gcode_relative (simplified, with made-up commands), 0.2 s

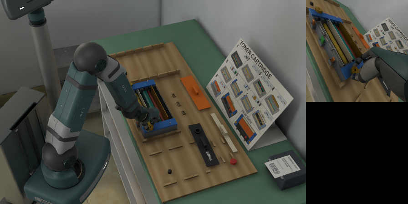R 196 413 81, -1 2 -100, 37 93 1, 9, tips 9 30 124, 21 63 125, 6 45 71. Base. Camera 675 -641 1386, -29 65 -71, 92 40 0

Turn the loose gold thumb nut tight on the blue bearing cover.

G91 G1 X0.0 Y0.0 Z0.0 A0.0 B0.0 C0.0 S0.0
M100 (index) -2.0 -0.2 0.1
